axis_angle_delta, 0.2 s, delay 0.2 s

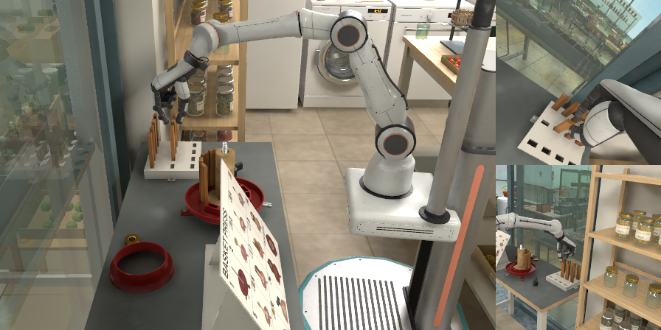R 762 -23 176, -4 0 -100, 99 14 -4, 7, tips 21 46 176, 22 87 178, 9 62 106, -14 57 94, -30 56 84. Base. Camera 388 1469 870, 7 -87 -49, -99 -10 2

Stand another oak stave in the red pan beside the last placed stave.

position: 0.0 0.1 -1.3; gripper: 0.7; thumb: 0.0 0.1 0.0; index: 0.0 -0.1 0.0; middle: 0.0 0.0 0.0; ring: 0.0 0.0 -0.1; little: 0.0 0.0 0.0
base: 0.0 0.0 0.0
